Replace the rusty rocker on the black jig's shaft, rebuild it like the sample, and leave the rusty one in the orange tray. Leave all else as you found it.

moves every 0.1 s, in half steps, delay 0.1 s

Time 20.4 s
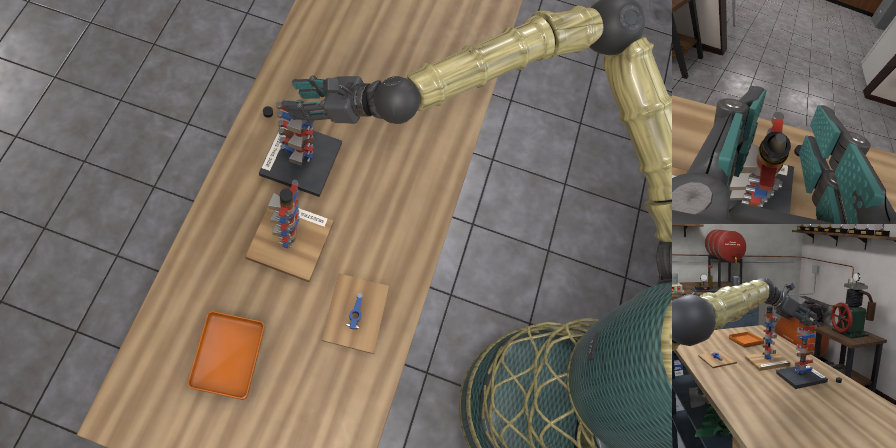C568 R491772430419550530535500594041e648742460

hold
hold
R500498500
R500490500
R500478500
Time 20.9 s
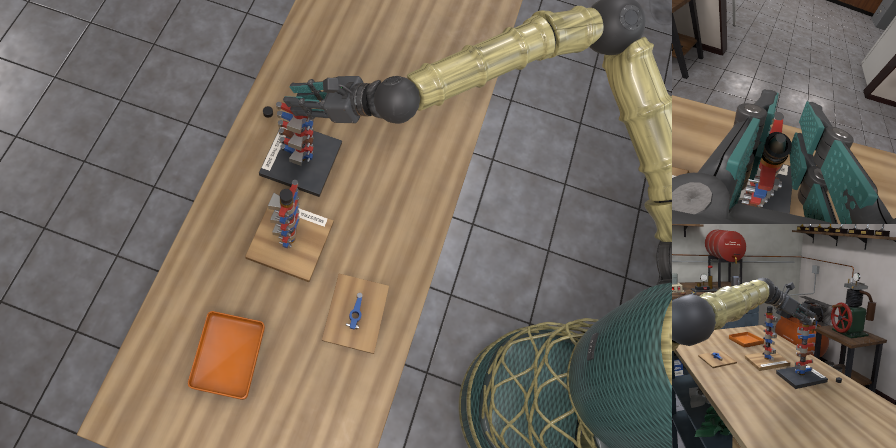C568 R491772430419550530535500594023e648742460

R500466500
R502458501e501488494
R506464510e507494499
R511478528e516500508
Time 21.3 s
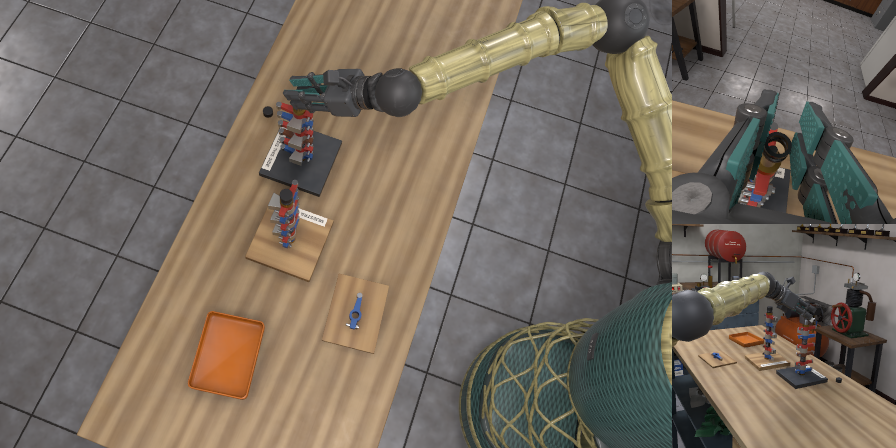C568 R491765430419550530535500594023e649740459

R518506549e527514522
R526536566e540528533
R527562569e538540536
R524576561e533544534
